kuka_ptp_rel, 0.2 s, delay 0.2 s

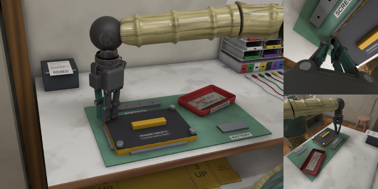R joints 113 17 77 96 -69 -82 140, 701 111 49, 0 0 -100, -91 -42 0, 13. Torso joints 393. Camera -31 285 513, 82 -31 -47, -33 -94 5

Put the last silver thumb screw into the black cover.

GRIP(7.2)
